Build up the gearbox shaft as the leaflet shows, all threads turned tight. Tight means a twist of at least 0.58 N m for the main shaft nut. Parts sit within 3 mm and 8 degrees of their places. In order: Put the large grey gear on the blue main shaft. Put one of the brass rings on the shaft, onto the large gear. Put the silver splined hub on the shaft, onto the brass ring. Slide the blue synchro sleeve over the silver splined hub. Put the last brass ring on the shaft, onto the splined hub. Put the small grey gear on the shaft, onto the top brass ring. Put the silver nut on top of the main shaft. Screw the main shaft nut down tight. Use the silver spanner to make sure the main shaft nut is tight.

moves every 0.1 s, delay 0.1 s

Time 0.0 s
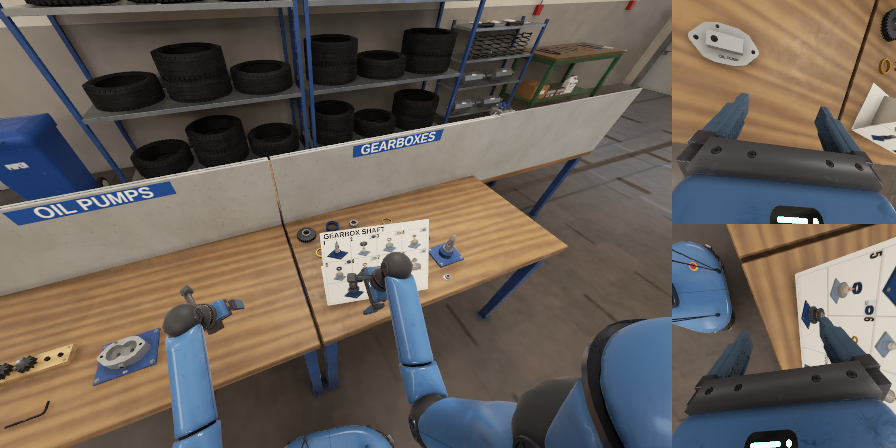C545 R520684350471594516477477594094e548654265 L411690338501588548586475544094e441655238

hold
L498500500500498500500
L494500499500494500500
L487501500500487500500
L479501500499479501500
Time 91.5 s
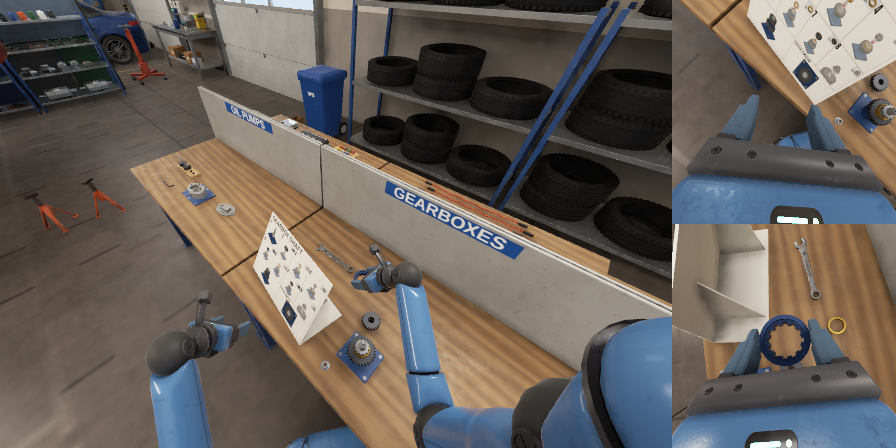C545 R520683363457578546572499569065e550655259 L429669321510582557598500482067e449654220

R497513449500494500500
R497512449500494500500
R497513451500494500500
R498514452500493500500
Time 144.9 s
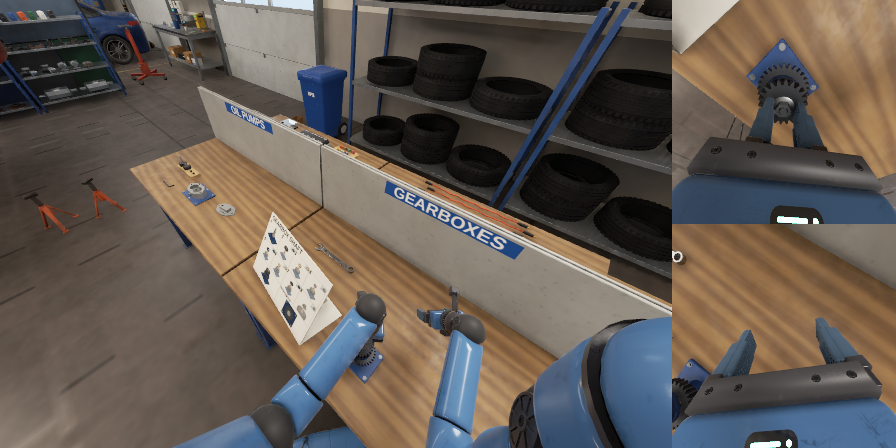C545 R582706347499582558600500502084e546655242 L520703320500600500600500501029e467648260

L500500500500447500500
L500500500500448500500
L500500500500448500500
L500499500500447500500
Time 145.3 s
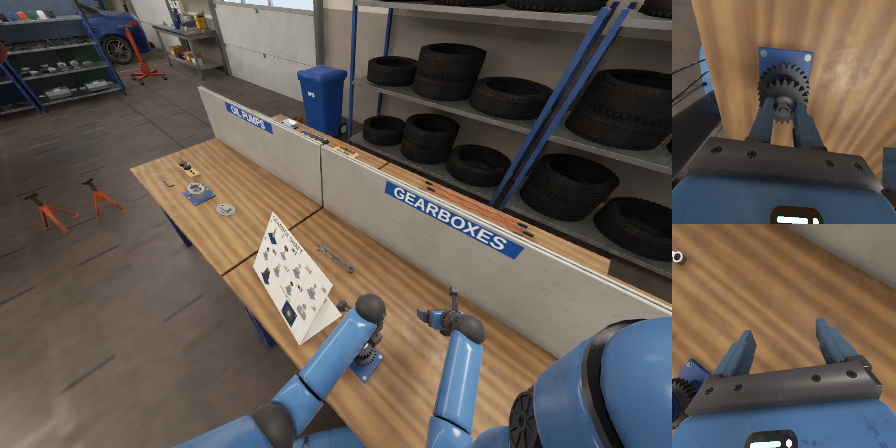C545 R582706347499582558600500502084e546655242 L520703320500600500568500573029e467648260

L500499500500447500500
L500500500500448500500
L500500500500448500500
L500500500500448500500
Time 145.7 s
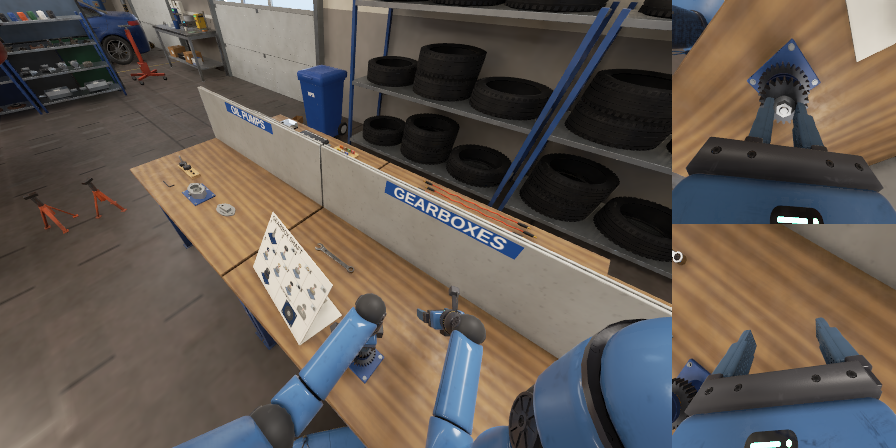C545 R582706347499582558600500502084e546655242 L520703320500600500495500600029e467648260

L500500500500448500500
L500499499500447500500
L500499499500447500500
L500500500500448500500
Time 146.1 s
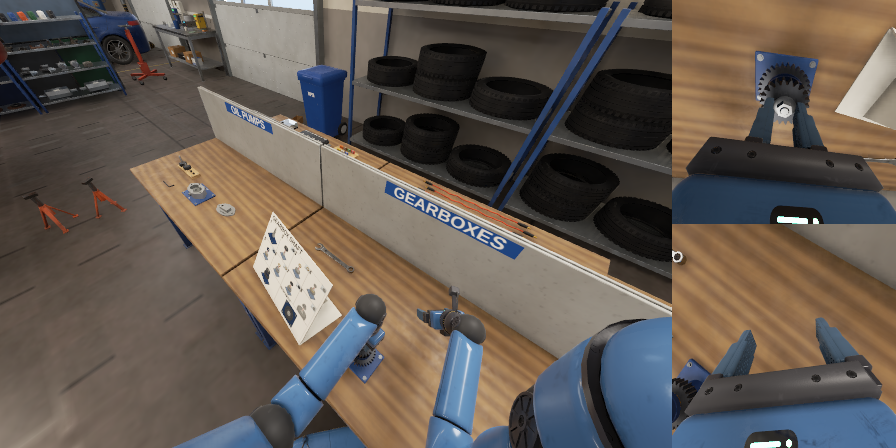C545 R582706347499582558600500502084e546655242 L520703320500600500424500565029e467648260

L500500500500448500500
L500500500500447500500
L500500500500447500500
L500499500500448500500
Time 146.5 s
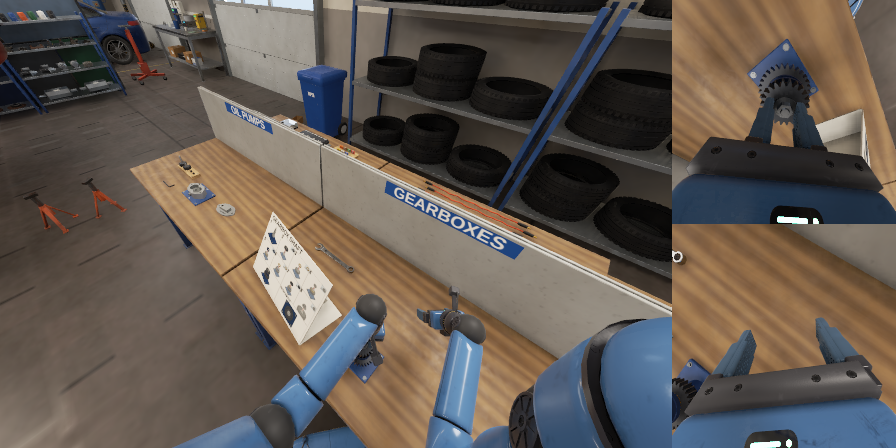C545 R582706347499582558600500502084e546655242 L520703320500600500400500491029e467648260

L500499500500448500500
L500500500500447500500
L499500500500447500500
L500500500500448500500
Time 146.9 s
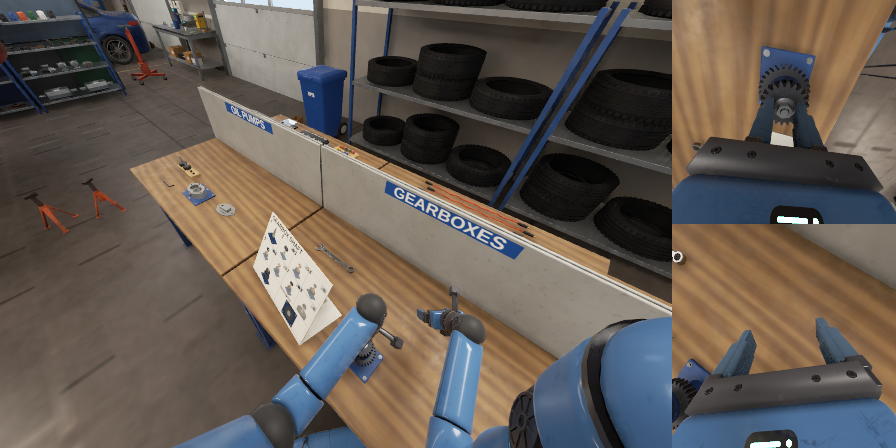C545 R582706347499582558600500502084e546655242 L520703320499600500438499422029e468648260

L500500500501451500500
L500499500501470500500
L500500499500490500500
hold
